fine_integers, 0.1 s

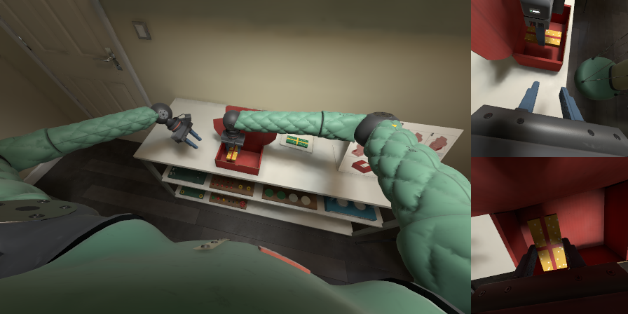R 640 144 88, 0 -1 -100, -3 -100 1, 49. L 598 322 154, 5 -58 -81, -100 4 -9, 40. Base. Head 12 54. Camera 134 23 759, 56 12 -82, 21 -98 0
64014,14396,8835,31361,-418,41,4942,59771,32160,15350,18305,-19547,6746,3999,0,0,0,2164,9456

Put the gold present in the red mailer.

64050,14261,4422,31412,-502,97,4559,59769,32059,15386,18306,-19548,6742,3999,0,-5,-2,2172,9438
